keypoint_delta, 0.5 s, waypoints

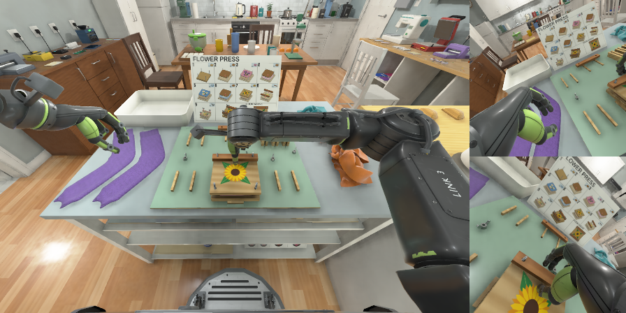R 2 383 374, 0 100 1, -1 -1 100, 36, tips 15 21 124, 24 72 126, 6 72 126, -10 41 59, -22 40 53. L -310 276 314, 27 96 0, 1 0 -100, 24, tips 15 -28 124, 24 -67 125, 6 -67 125, -10 -40 67, -22 -39 60. Base. Head 0 46. Camera 1257, 0 72 70, 100 0 0

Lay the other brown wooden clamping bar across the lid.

R500459501501500493501501502t499500500i500501500m500501500r500500507l501499505 L501499500498501504498501495t500501500i500500500m500500500r500500499l500500500 B500501500 E500500
